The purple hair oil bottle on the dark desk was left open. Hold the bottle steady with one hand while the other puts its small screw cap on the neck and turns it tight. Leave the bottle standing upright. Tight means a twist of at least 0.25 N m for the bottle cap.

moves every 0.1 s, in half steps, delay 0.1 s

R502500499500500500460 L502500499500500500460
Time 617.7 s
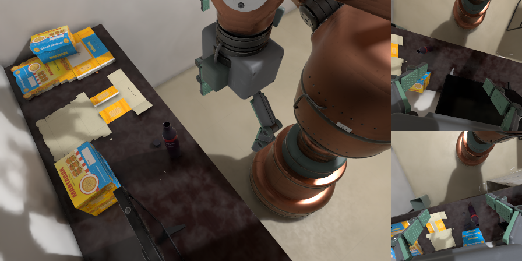C561 R517622405500600500557500418138e536588484 L515600310500600500557500418138e600560304

R489506493500506500460 L498510507499502504460
R473518481500516500460 L496526520497508511460
R448536466500528500460 L492552536496514520460e544476459
R425556452500540500460 L488576550492518530463e553476446
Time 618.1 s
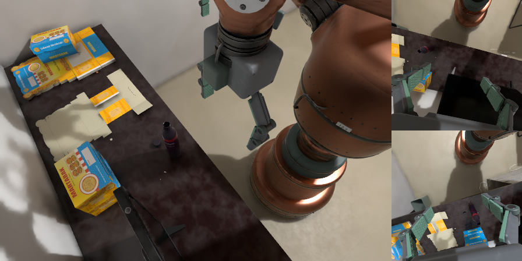C561 R513625403500600500550500414114e535586482 L514604313495600499554502416118e604557301

R409568442500550500460 L484594557492522534500e551480449
R403576438500552500460 L481604562492524536500e545482463
R403580438499554502460 L480608563494524535500e533484479
R404584440499552502463 L479610561494524535500e522486491
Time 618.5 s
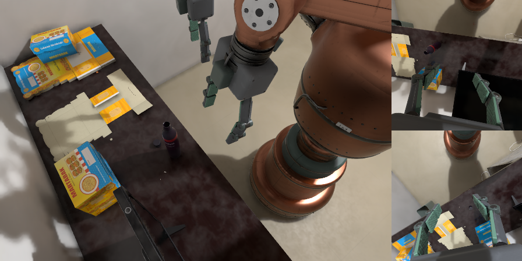C561 R495639391501600501518501402073e529582472 L510624324472596495540507409090e611554295

R407588441499552502500 L480610556494522535500e514488504
R407590441499552502500e451510429 L479612555494522533500e503490518
R409592442499554504500 L477612553495522533500e495490537
R412596443499554502500 L474612552495522533500
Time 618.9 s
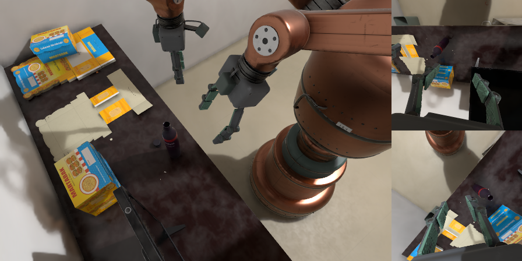C561 R479655381501600501487501401050e520582458 L506643333453588496526509404090e612552298

R422590451497550503500 L477602547495522531500
R437580459497542503500 L483588539496518526500
R448568466497536505500 L489578531496516522500e467520523
R451566469499536502500 L488578529496516520500e446560446
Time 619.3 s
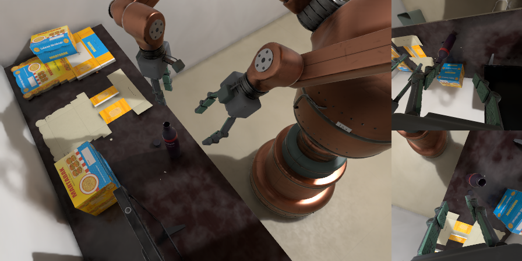C561 R469667375501600500465501406050e514586447 L503657340441581498516509402090e608552309

R448578466499542502500 L482586531495518525500e424604387
R442594459499548502500e463550442 L470594532497522530500e409644367
R442610461499556502500 L463600536495524537500e406670378
R446618466499560502500 L460604540494526542500e411686402
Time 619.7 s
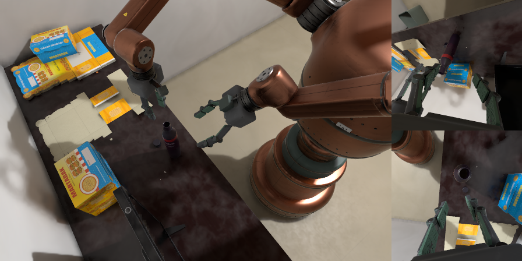C561 R458685368501600500437501422050e508594437 L498675346428569503501506400090e594572291

R456622472499562502500 L457604536493528544500e423694421
R466620477499556502500 L455600531493530544500e439694439
R479598486499538502500 L461578522496522535500e459650460
R489570493499520502500 L471556515
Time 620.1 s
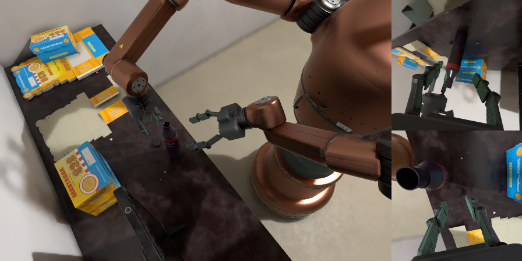C561 R452705364501600501417501444050e503604427 L491691351415552512486501401090e582602281

R497536497 L483528507
hold
hold
hold
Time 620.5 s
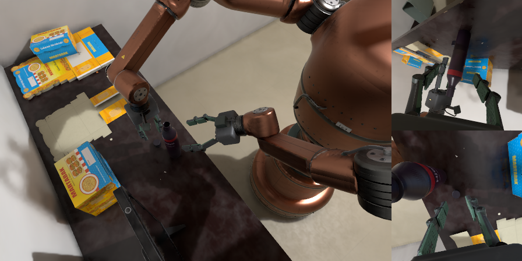C561 R452708364500600500416500446050e502607426 L489694351414550513485500401090e581608280

hold
hold
hold
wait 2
R502498501
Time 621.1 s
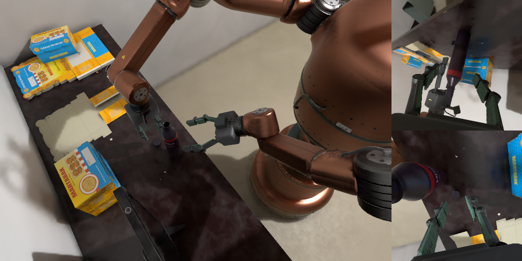C561 R452708364500600500416500445050e502607426 L489694351414550513485500401090e581609280

hold
hold
hold
R502518499
R504540499
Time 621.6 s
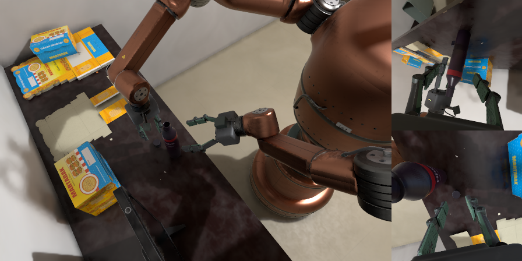C561 R452709364500600500416500445050e502607427 L489694351414550513485500401090e581608280

R504568501
R502582501
R502584499
R504576499
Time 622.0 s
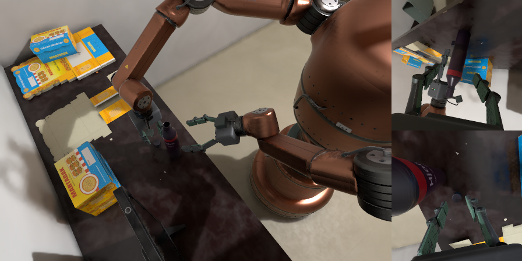C561 R453723364500600500416500445050e500614424 L489694351414550513485500401090e581608280

R502558499
R502540499
R500520500
hold
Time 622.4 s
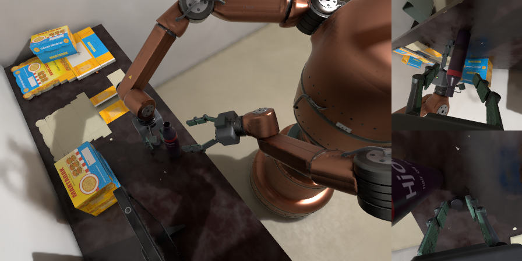C561 R453730364500600500416500445050e500619423 L489694351414550513485500401090e581608280

hold
hold
R502500501500500500460
R502500501500500500460
R500498500500500500460
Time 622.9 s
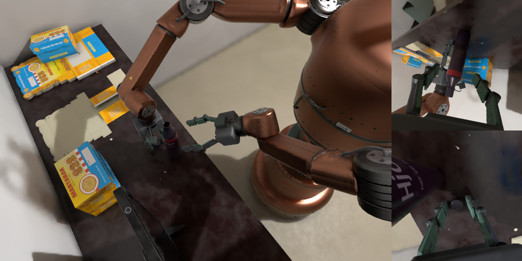C561 R453730364500600500416500445046e500619423 L489694351414550513485500401090e581608280

R500498500500500500460
R500498500500500500461
hold
hold
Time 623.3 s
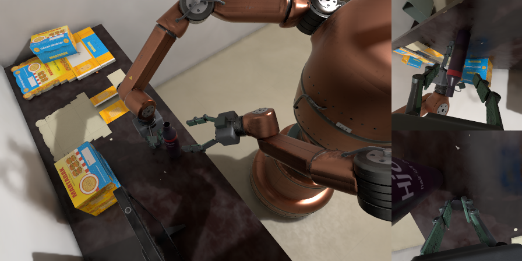C561 R453730364500600500416500445029e500619423 L489694351414550513485500401090e581608280

hold
hold
hold
R500480500 L484506503
R500454500 L468516506
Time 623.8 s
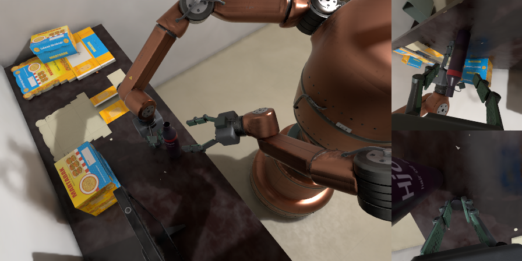C561 R453729364500600500416500445028e500619423 L489694351414550513485500401090e581609280

R501412498500498500500e510444514 L445528511
R502380499e514430517 L433536514
R504360499499492498500e517424522 L432536510
R504352499501486498500e519430521 L442532509
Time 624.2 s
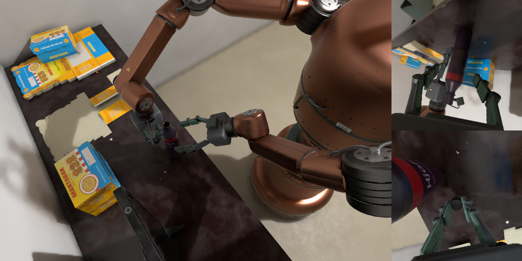C561 R453715364499600500417499445028e502608427 L480699353414550513485500401090e577616285

R508352498501476498500e520434519 L458524507
R509350495502468499500e522436516 L473516506
R513350494502458499500e522438512 L485508500
R518352490502448499500
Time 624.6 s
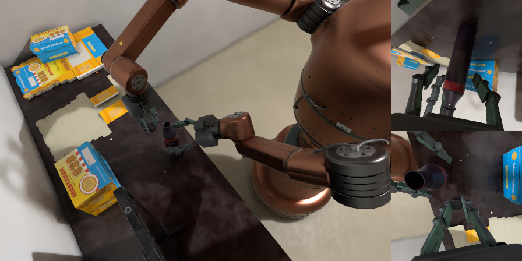C561 R454689363500600499426499433028e506597431 L472703354414550513485500401090e575620288

R529364485502430499500
R543382476502414499500
R561426467502400499500
R574468461502400499500e508482500
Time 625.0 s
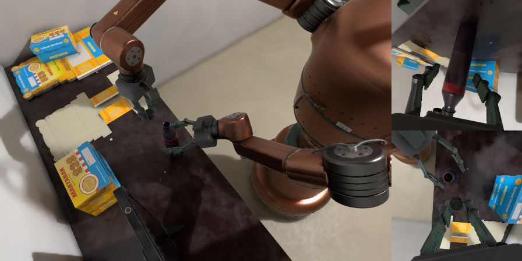C561 R459666361500600500461499408028e509589432 L472704354414550513485500401090e575621288

R569500464502416499500e503492497
R554510471499440498500e501496496
R532510482499466498500
hold
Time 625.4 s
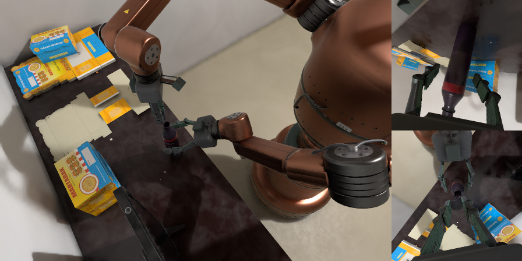C561 R470665355500600500507500400028e509588432 L472703354414550513485500401090e575621288

hold
R502500499
hold
hold
L502498501500500500460
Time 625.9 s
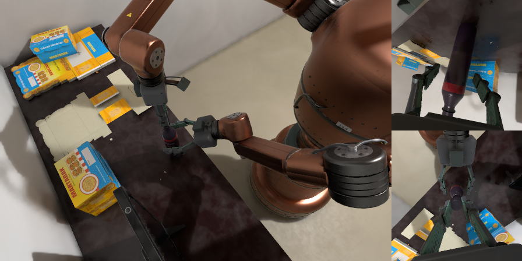C561 R471666354500600500511500401028e509588431 L472703354414550513485500401090e575621288

L502498501500500500460
L500498500500500500460
L500500500500500500460
L500500500500500500460
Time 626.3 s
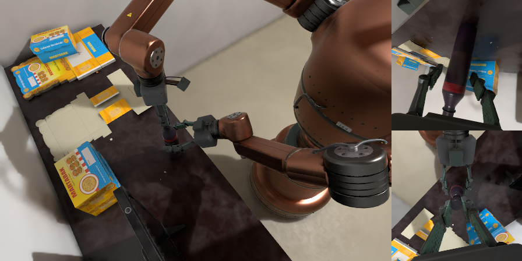C561 R471666354500600500511500401028e509588431 L472703354414550513485500401066e575621288

L502500499500500500460
L502498499500500500460
L502498499500500500460
L500498500500500500490
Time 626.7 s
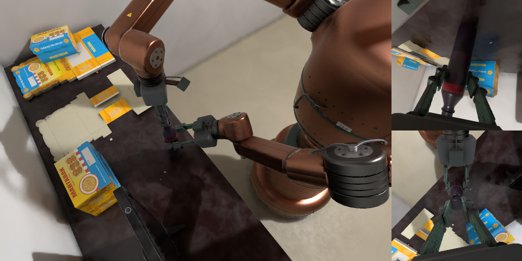C561 R471666354500600500511500401028e509588432 L472703354414550513485501401049e575621288

L500498500498500501490
L500498500498500501490
hold
hold
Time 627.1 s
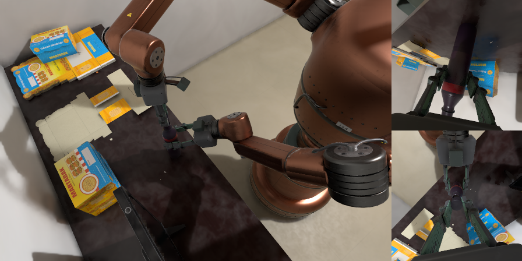C561 R471666354500600500511500401028e509588432 L472703354414550513485500401049e575621289

hold
hold
hold
hold
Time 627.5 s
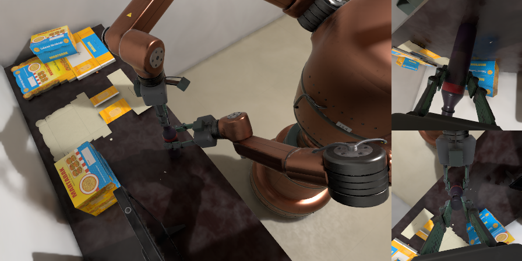C561 R471666354500600500511500401028e509588432 L472703354414550513485500401049e575621289

L502498499
hold
hold
R502508501
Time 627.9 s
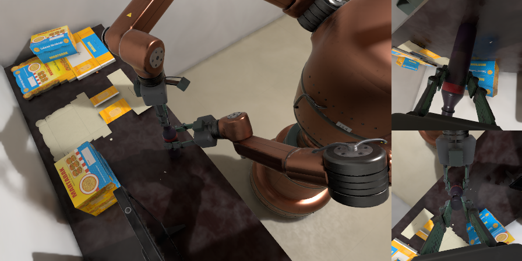C561 R471666354500600500511500401028e509588432 L472703354414550513485500401049e575621289

R505518503
R505528503
R504532501
R504534501
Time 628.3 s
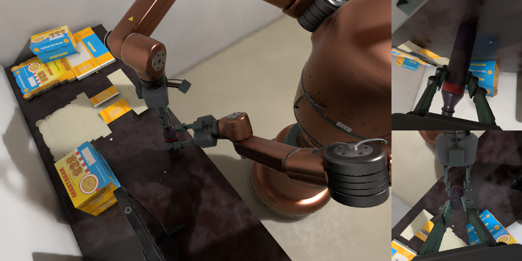C561 R471671354500600500511500401028e509590432 L472703354414550513485500401049e575621289

R502534499
R502530499
R500522500500504500500
R502512499500524500500
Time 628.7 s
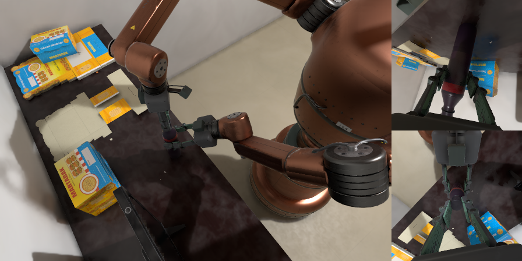C561 R471676354500600500510500401028e508592432 L472703354414550513485500401049e575621289

R502506499500550500500
R501502502500584500500e506486492
R500504500500608500500 L502498499500500500500
R500504500500622500500
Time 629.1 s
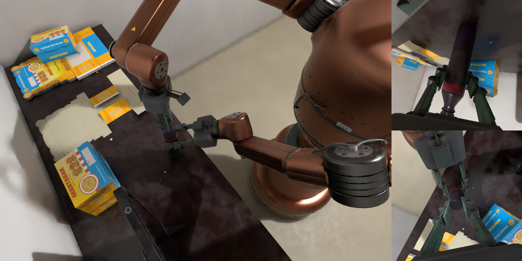C561 R471676354500600499461500408028e508590431 L472703354415550513485500401049e575621289

R500504500500626500500e509478489
R500504500500628500500
R501504502500630500500e502492493
R501504502500630500500
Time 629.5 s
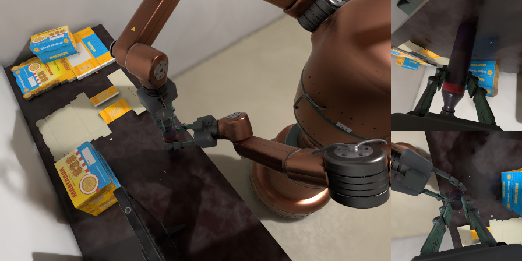C561 R471676354500600500408500461028e510587429 L472703354414550513485500401049e575621288

R499504502500630500500
R499504502500628500500e498504501
R499504502502628499500
R501504502502628499500
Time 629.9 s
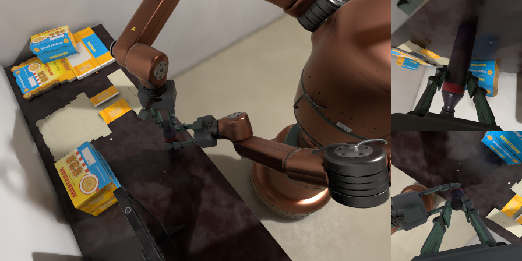C561 R471676354500600500406500535028e510587429 L472703354415550513485500401049e575621288

R499504502500630500500e498504501
R501504502500630500500
R501504502500630500500e497506503
R501504502500630500500
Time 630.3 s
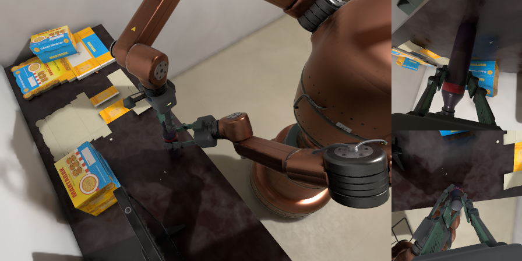C561 R471676354500600499448500586028e510587429 L472703354414550513485500401049e575621288

R501504502502630499500
R501504504500628500500e498504501
R501504502500628500500
R501504504500628500500
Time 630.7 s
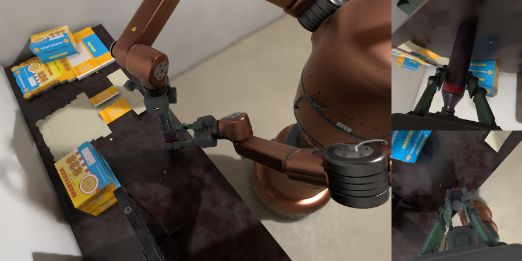C561 R471676354500600500522500598028e510587430 L472703354414550513485500401049e575621288

R501504502500630500500e498504501
R501504502500630500500
R501504502500628500500e496506501
R501504502499616498500
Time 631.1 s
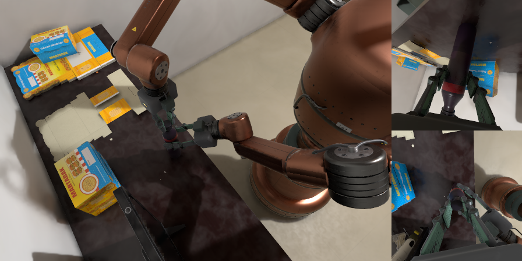C561 R471676354500600500583500555028e510587430 L472703354414550513485500401049e575621288

R501504502500602500500e498504501
R501504502500580500500
R501504502500562500500
R501502502500538500500
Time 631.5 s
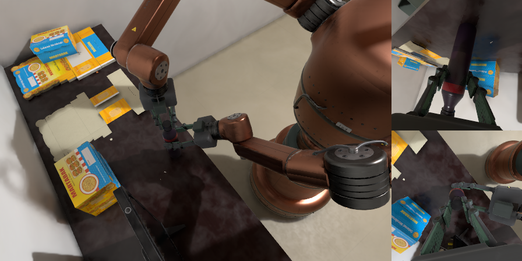C561 R471677354500600500600500508028e510587430 L472703354415550514484500401049e575621288

R501502502500522500500
L500498500
hold
hold
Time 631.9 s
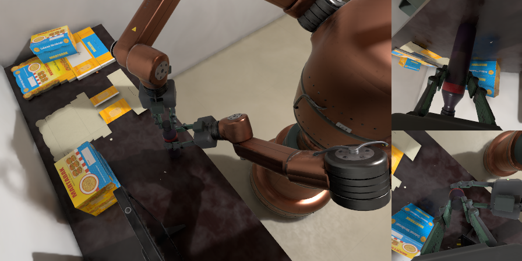C561 R471677354500600500600500501028e510587430 L472703354415550515483500401049e575621287

R501502502500504500527 L500498500500496500536
hold
L502498499
hold
